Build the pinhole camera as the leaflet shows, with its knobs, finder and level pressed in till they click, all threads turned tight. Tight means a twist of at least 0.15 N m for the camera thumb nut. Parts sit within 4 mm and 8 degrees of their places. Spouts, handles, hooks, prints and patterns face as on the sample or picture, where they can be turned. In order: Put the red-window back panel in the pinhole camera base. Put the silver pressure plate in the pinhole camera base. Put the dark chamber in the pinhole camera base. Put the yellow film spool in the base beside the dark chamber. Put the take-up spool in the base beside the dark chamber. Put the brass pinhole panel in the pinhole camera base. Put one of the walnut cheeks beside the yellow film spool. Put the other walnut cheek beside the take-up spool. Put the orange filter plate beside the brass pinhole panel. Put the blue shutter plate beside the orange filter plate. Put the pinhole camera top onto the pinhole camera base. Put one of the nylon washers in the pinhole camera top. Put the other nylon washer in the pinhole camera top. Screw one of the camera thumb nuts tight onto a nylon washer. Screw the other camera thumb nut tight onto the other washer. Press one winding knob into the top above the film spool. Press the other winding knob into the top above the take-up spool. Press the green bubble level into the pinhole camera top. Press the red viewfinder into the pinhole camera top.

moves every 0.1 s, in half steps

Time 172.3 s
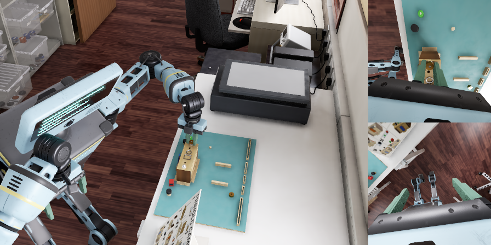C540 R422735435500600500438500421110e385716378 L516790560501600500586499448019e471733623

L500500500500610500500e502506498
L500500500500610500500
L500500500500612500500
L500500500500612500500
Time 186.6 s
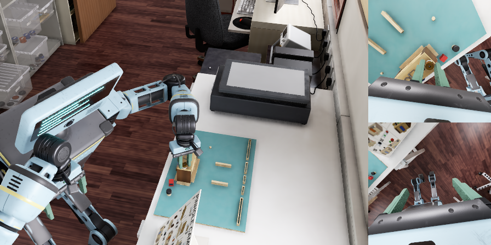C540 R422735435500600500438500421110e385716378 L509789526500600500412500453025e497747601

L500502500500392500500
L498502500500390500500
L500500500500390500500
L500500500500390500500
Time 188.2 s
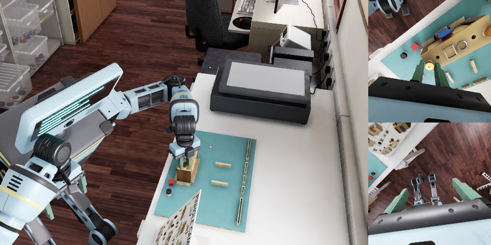C540 R422735435500600500438500421110e385716378 L509790526501600500579499562025e497748601

L500500500500388500500e500496502
L500500500500388500500
L500500500500390500500
L500502500500390500500
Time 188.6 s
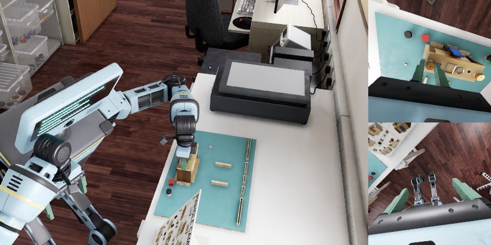C540 R422735435500600500438500421110e385716378 L509790526500600500507500600025e497748601

L500500500500388500500
L500500500500388500500
L500500500500390500500
L500500500500390500500e500494500
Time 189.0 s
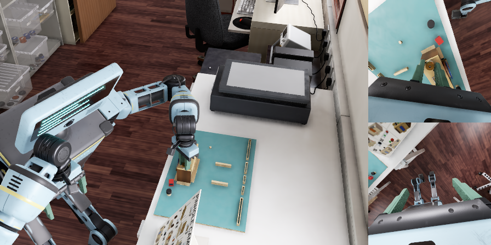C540 R422735435500600500438500421110e385716378 L509790526500600500431500573025e497748601

L500500500500388500500
L500500500500406500500
L500500500500448500500
hold
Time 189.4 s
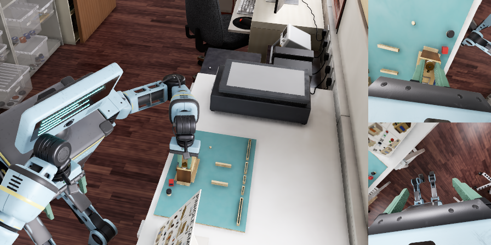C540 R422735435500600500438500421110e385716378 L509790526500600500401500517025e497747601

hold
L500500500500502500475
hold
hold
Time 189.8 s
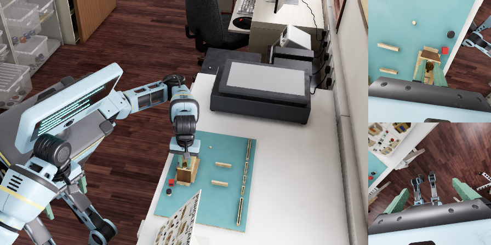C540 R422735435500600500438500421110e385716378 L509790526500600500401500517019e497747601

hold
L500500500500502500500
L500500500500536500500
L500500500500582500500
L500500500502606500500
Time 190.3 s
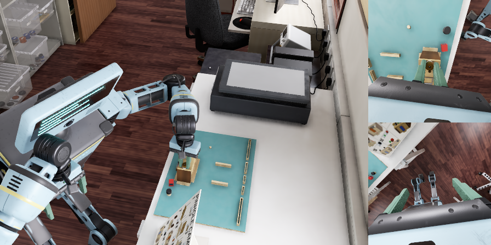C540 R422735435500600500438500421110e385716378 L509790526500600499411500545019e497748601

L500500500502610500500
L500500500500610500500
L500500500500612500500e500494500
L500500500500612500500
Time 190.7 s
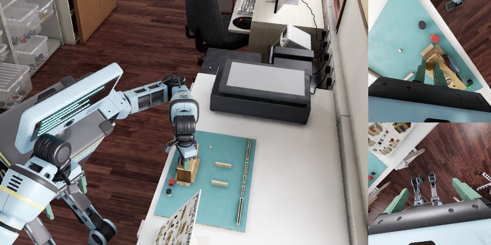C540 R422735435500600500438500421110e385716378 L509790526501600500473500596019e497748601

L500500500500610500500
L500500500500610500500
L500500500502612500500
L500500498502612500500
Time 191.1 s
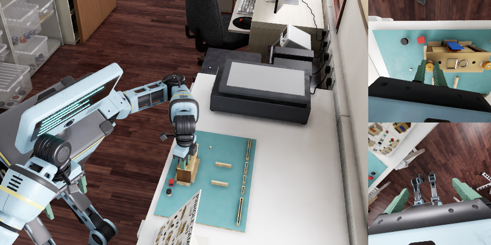C540 R422735435500600500438500421110e385716378 L509790526501600500553500585019e497748601

L502500498500612500500
L502500498500612500500
L500500498500610500500
L500500498500610500500e500496502
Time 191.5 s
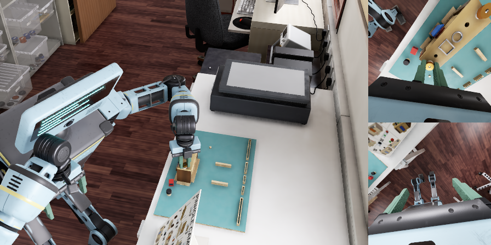C540 R422735435500600500438500421110e385716378 L509790526500600500598500518019e497748601

L500500498500612500500
L500500498500612500500
L500500498500612500500
L500500498500612500500
